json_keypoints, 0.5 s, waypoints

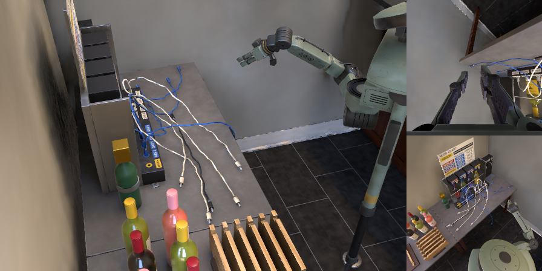R 783 -205 984, 75 -15 -64, 8 99 -14, 27. Base. Camera 74 1376 1924, 40 -67 -62, -87 -49 -3
{"arm": {"points": [692.5, -186.9, 1060.7, 781.2, -228.3, 987.4, 784.8, -182.0, 980.6]}, "base": [0.0, 0.0, 0.000]}

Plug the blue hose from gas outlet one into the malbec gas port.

{"arm": {"points": [690.5, -182.0, 1055.6, 756.1, -211.9, 956.8, 776.5, -171.6, 969.3]}, "base": [0.0, 0.1, 0.000]}
